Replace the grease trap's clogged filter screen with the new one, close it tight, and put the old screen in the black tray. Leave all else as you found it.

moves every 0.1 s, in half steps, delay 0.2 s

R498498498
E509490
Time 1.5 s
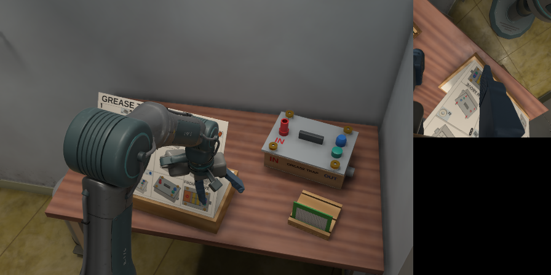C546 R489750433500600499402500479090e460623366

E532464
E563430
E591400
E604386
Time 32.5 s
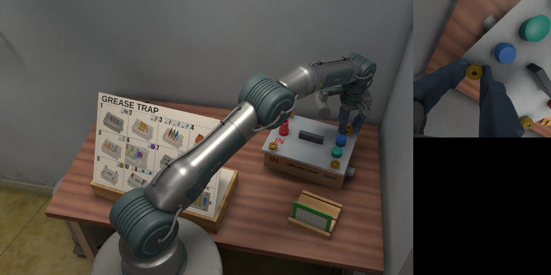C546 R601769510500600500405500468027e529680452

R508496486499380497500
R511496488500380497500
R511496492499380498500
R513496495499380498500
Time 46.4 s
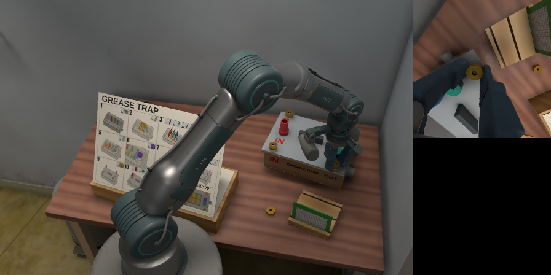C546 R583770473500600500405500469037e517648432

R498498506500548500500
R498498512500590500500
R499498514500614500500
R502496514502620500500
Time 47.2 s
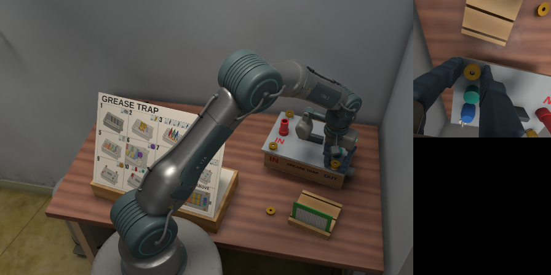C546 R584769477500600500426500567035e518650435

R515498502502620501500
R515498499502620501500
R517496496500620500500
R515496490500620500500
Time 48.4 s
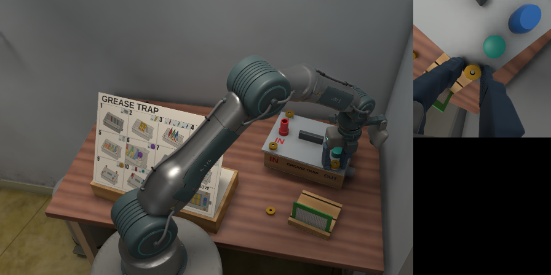C546 R591770474500600500599500488035e522652433

R489498492500572500500
R492496499500530500500
hold
R500494500500492500500
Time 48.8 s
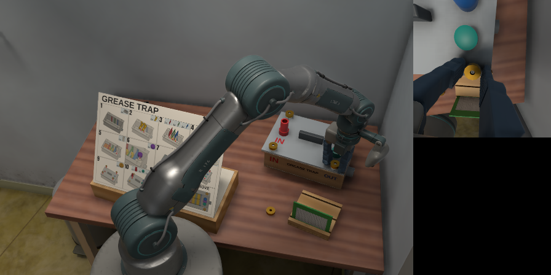C546 R589770472500600500573500431027e521651432

R503494503500452500500
R505494509500408500500
R504494512500384500500
R502494513502380499500
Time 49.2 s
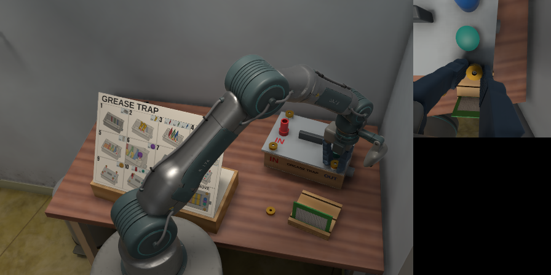C546 R590770472500600500585500447027e521652433

R499494513501380498500
R494494512502380498500
R492494511500380500500
R489494511500380500500
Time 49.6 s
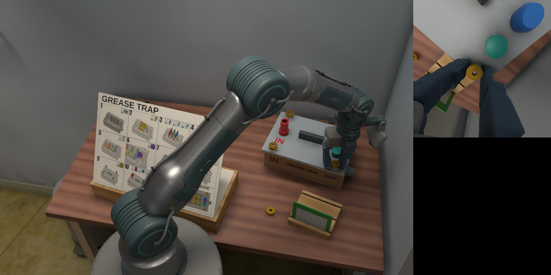C546 R590770475500600499596500528027e521653434

R487494508500380500500
R486494505501380501500
R483494503501380502500
R483494500500380500500
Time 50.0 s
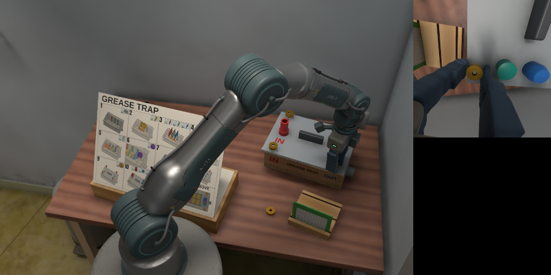C546 R589770477500600500543500590027e520652435

R483494496500380500500
R485494493500380500500
R484494489500380500500
R487494486498380499500
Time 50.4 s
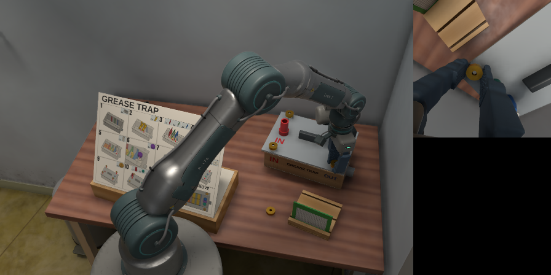C546 R586770477500600500461500592027e519650435

R489496485497380500500
R492496483497380500500
R496496482497380499500
R498496484498388498500
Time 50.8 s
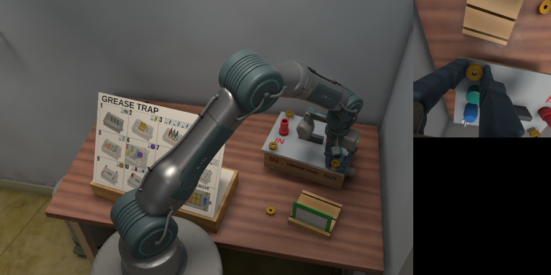C546 R584770476500600501405500532027e518649433

R500496488498428498500
R499496494498470500500
hold
R499496497500500500500
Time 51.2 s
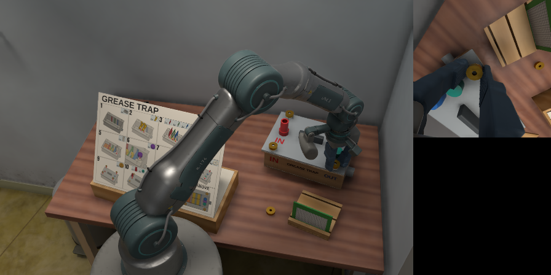C546 R584770473500600500405500470027e518648433

hold
R497496497500500500510
R493494496500500500508
R491494495
hold
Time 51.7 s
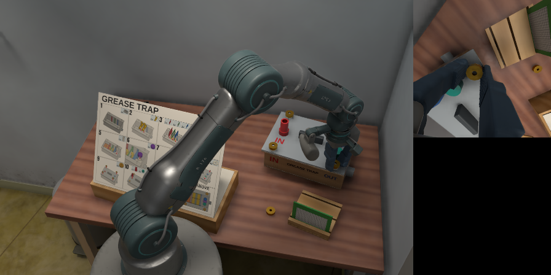C546 R584769473500600500405500469035e517648433

R497498501502526501500
R498498508502568501500
R499498512500602500500
R500498514500614500500
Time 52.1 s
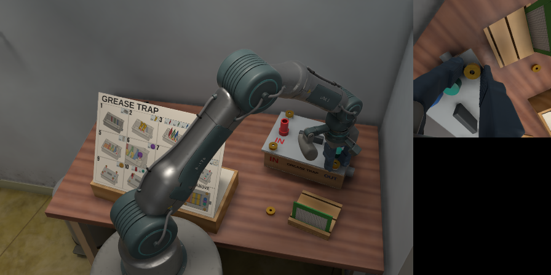C546 R583769473500600500402500480035e517648433

R503498514500616500500
R508496512502616499500
R510496510502618499500
R512496508500618500500
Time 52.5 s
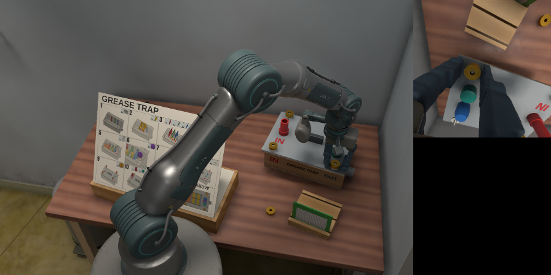C546 R583769477500600500417500556035e518649435

R515498504502616501500
R517498502502616501500
R516498496502616501500
R514496495500616500500
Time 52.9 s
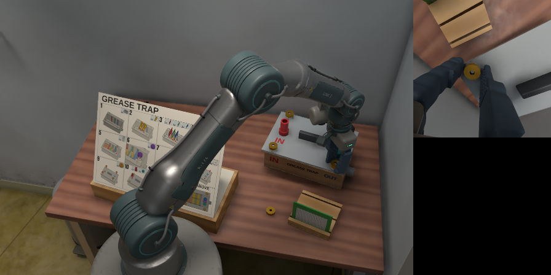C546 R586769479500600500484500599035e520652435

R513496490500616500500
R513496489500616500500
R509498485500616500500
R506498483500616500500
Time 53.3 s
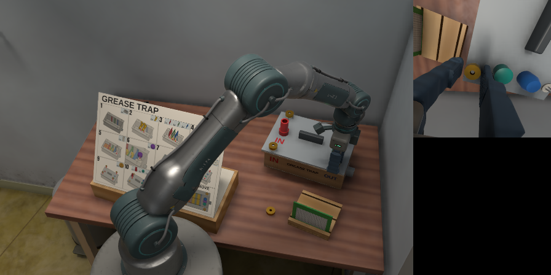C546 R590769478499600500561500579035e521653435

R504498481501616498500
R501496481501616498500
R497496483500592500488
R494496492500548500500
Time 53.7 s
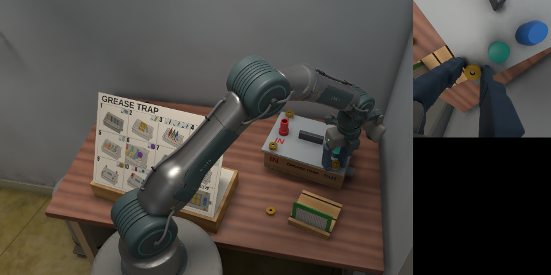C546 R591769475500600500600500510035e522652433

R491498497500514500500
hold
R499496502500474500500
R499496506500432500500
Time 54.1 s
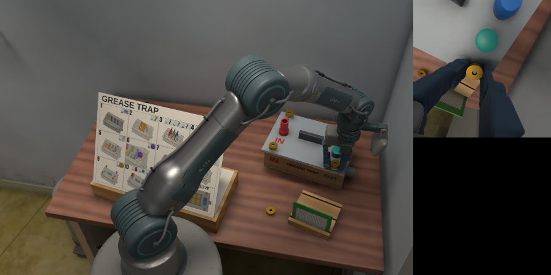C546 R590769473500600500597500478027e521652433

R498496511500398500500
R494496512500384500500
R492496511500384500500
R489496511500384500500
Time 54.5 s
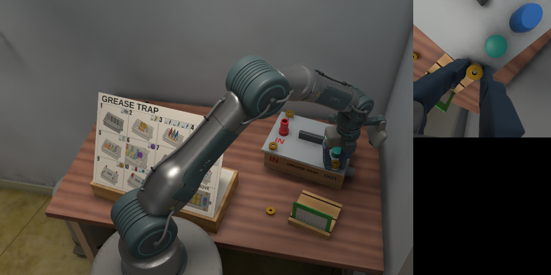C546 R590769475500600500593500537027e521652434

R487496508500384500500
R486496506500384500500
R485496503500384500500
R483496500500384500500
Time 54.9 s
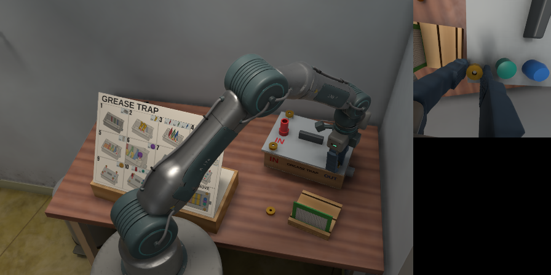C546 R589769477500600500546500589027e520652435

R483496497500384500500
R484496493500384500500
R484496490500384502500
R485496489499384502500
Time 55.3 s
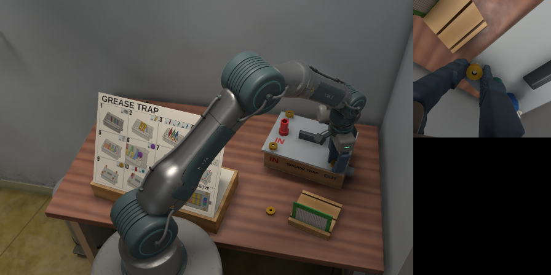C546 R586769478501600500466500594027e518650435

R488496486498384499500
R491496484499384498500
R495496482497384499500
R496496482497384499500
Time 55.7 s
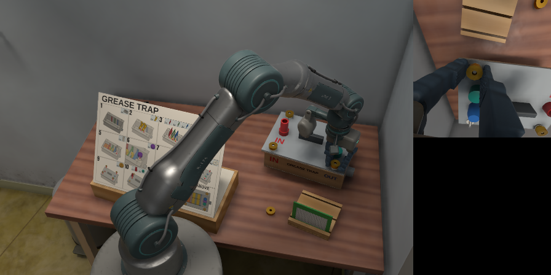C546 R584769476500600501408500540027e517649433

R498496486498408500500
R499496490498452500500
hold
hold
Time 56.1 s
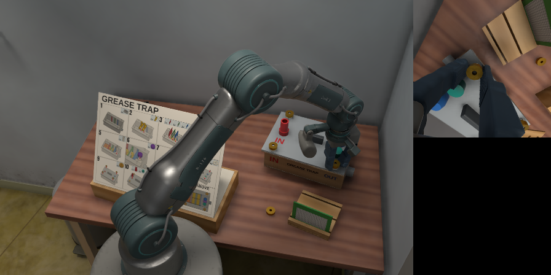C546 R584769473500600500405500470027e517648432

R495496496500500500510
R493496496500500500508
R491498495
R491498495500508500500
R491496501500546500500
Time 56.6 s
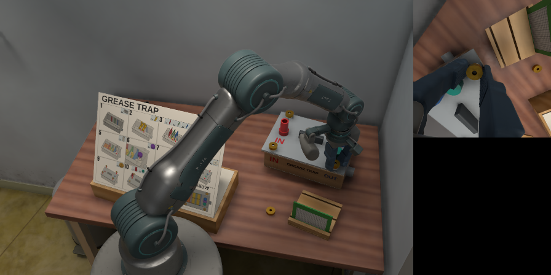C546 R584769473500600500405500469027e517648432

R496496511500588500500
R501498516500612500500
R504500516500616500500
R507496513502616500500
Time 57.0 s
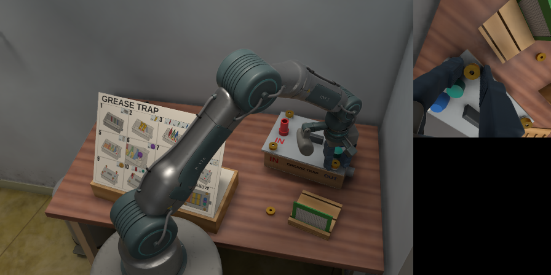C546 R583769475500600500402500519035e517648434

R509496511502616499500
R513496508502616499500
R514498505501616501500
R515498502502618501500
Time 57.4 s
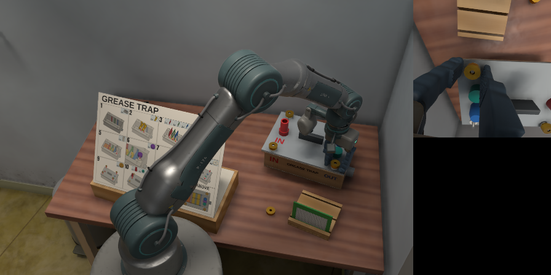C546 R584769478500600500438500578035e518650435

R515498499502618501500
R515496496500616498500
R514496491500616500500
R512496489500616500500
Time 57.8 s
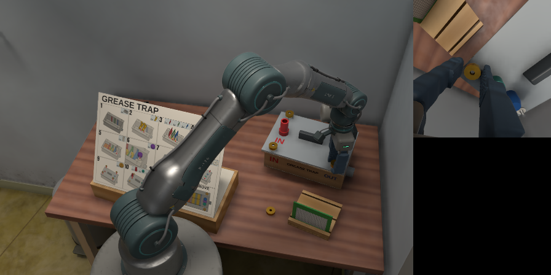C546 R588769479500600500525500597035e520652435

R512498488502616499500
R509498485502616499500
R506498481500616500500
R503496479500616500500
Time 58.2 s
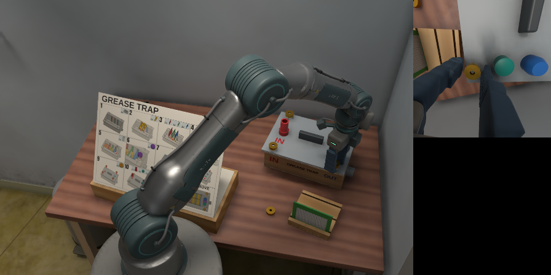C546 R591769477500600500582500557035e521653434

R499496481500608500488
R495496488500570500500
R492496497500528500500
hold
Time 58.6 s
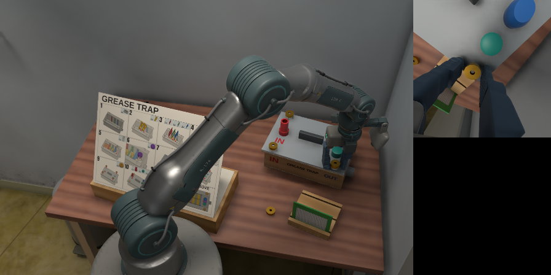C546 R590769473499600500598501480028e521652433

R498496500500492500500
R499496506500454500500
R498496511500412498500
R497496512502388498500
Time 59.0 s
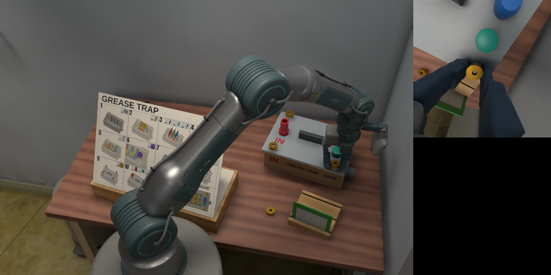C546 R590769473500600500598500482027e521652433

R493496514502384500500
R490496512502382501500
R488496510500382500500
R487496507500384500500
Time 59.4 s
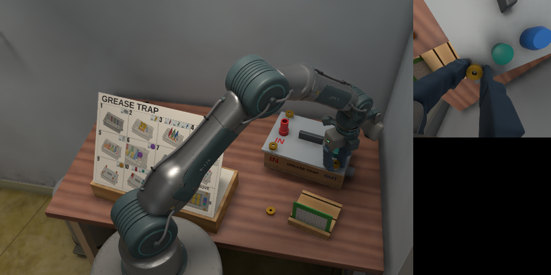C546 R590769476500600500584500555027e521652434

R484496505500384500500
R483496502500384500500
R483496499500384500500
R484496495500384502500
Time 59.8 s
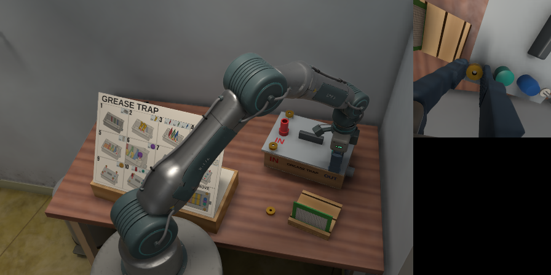C546 R588769478501600500506500600027e519651435

R483496492500384502500
R485496488498384499500
R487496487498384499500
R490496485497384500500
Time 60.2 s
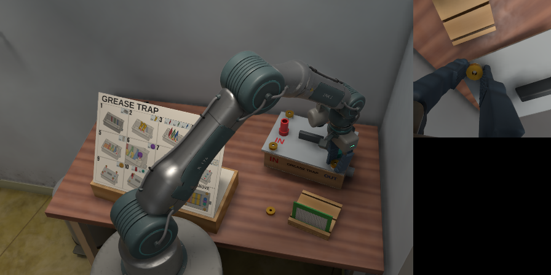C546 R585769477500600500432500573027e518650434

R493496483498384501500
R496496482498384501500
R499496484500392498500
R500496488498430498500
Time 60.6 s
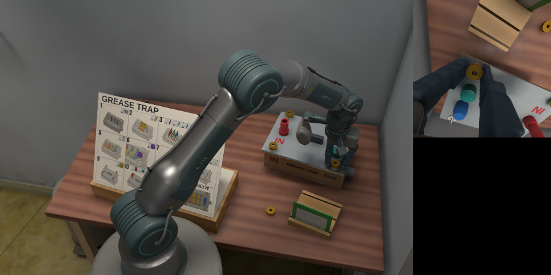C546 R584769475500600501401500511027e518648433

R499496492498470500500
hold
hold
hold
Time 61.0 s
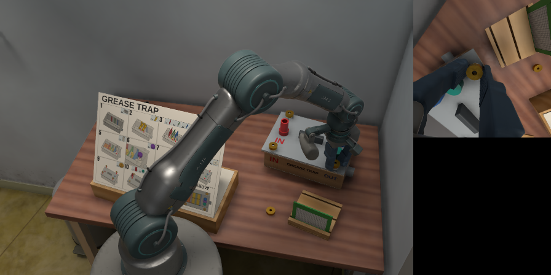C546 R584769473500600500405500469027e517648433

R495496496500502500510
R493496496500502500508
R491496495
R494496498500508500500
R496498505500546500500
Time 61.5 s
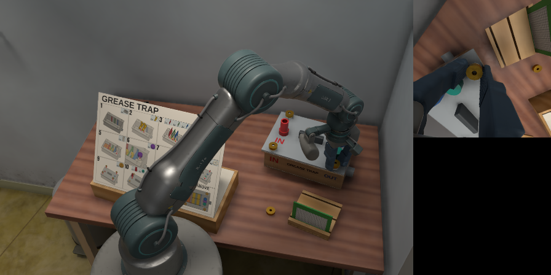C546 R583769473500600500405500469037e517648432

R498498512500588500500
R499496514500610500500
R502496514502616500500
R507498513502616500500
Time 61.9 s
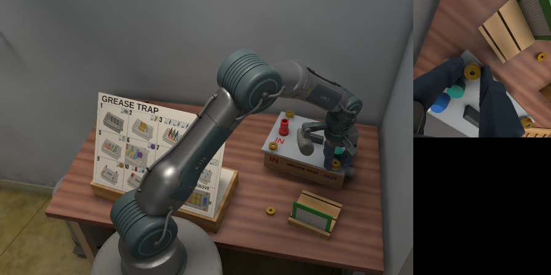C546 R583769475500600500400500509035e517648434

R509498511502618499500
R511496509500616500500
R514496505501616501500
R515498502502616501500
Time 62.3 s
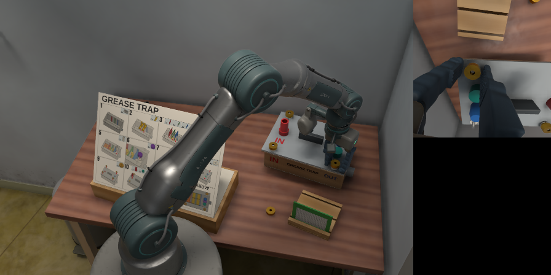C546 R584769478500600500438500579035e518650435

R516498497502618501500
R515496496500616500500
R514496493500616500500
R511498489500616500500
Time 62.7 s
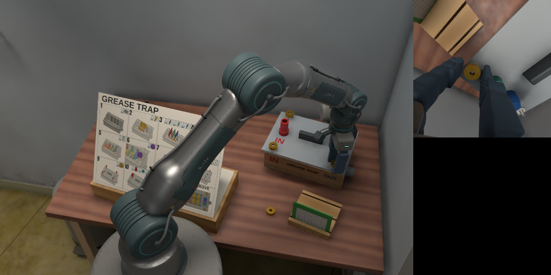C546 R588769479500600500515500599035e520652435

R511498486502616499500
R509496483500616500500
R507496482500616500500
R503498481500618500500
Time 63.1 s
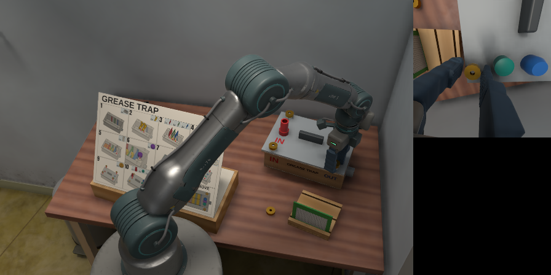C546 R591769476500600500588500548035e521653434

R499498481500610500488
R493496487500570500500
R491496495500528500500
hold
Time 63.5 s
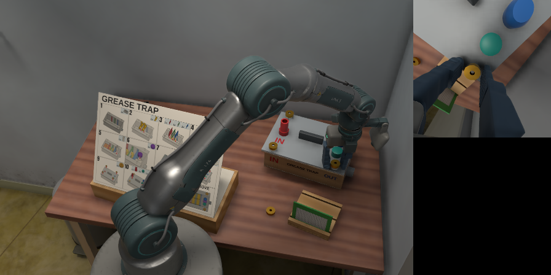C546 R590769473499600500598501479028e521652433

R498494500500492498500
R499494506500450498500
R498494511500404498500
R496494515500378500500
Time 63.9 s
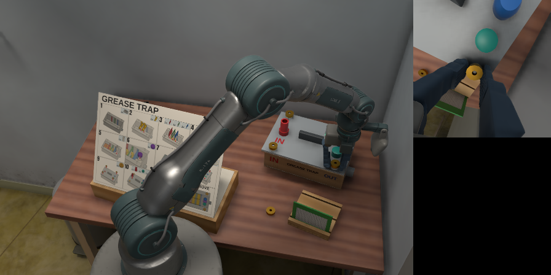C546 R590769473500600500598500482027e521652433

R493494513500374500500
R490494511502374501500
R487494511502374501500
R485494508500374500500
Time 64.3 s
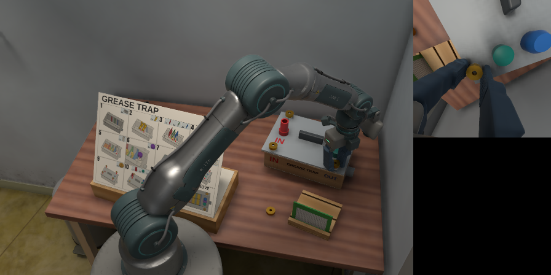C546 R590769476500600499573500569027e521652435

R483494504500374500500
R483496500500374500500
R481496497500374500500
R482496493500374500500
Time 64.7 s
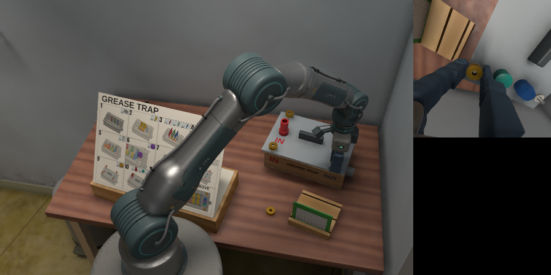C546 R587769478501600500504500600027e519651435

R484496489499374502500
R487496486497374501500
R489496485497374500500
R493496483497374500500
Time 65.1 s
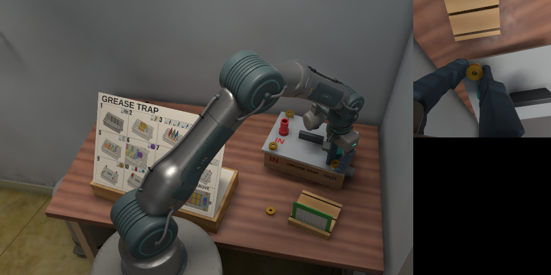C546 R584769476500600501418500557027e518649434

R495494483500382500500
R498492488500422500500
R498490492
hold
